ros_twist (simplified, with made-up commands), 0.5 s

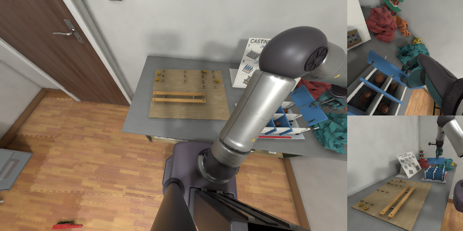R 389 -470 195, 0 1 -100, 20 -98 -1, 3, tips 15 37 124, 23 55 125, 5 54 125, -10 43 56, -22 42 51. Base. Camera 4 161 671, 44 6 -90, 14 -99 0

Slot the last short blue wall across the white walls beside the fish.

twist: {linear: {x: -0.014, y: -0.027, z: -0.043}, angular: {x: 0.00, y: 0.00, z: -0.08}}
gripper: {position: 0.000}
thumb: {thumb_x: -0.003, thumb_y: 0.000, thumb_z: 0.001}
index: {index_x: 0.000, index_y: 0.000, index_z: 0.000}
middle: {middle_x: 0.000, middle_y: 0.000, middle_z: 0.000}
ring: {ring_x: 0.000, ring_y: 0.000, ring_z: 0.000}
little: {little_x: 0.000, little_y: 0.000, little_z: 0.000}
cmd_vel: {linear: {x: 0.000, y: 0.000}, angular: {z: 0.000}}
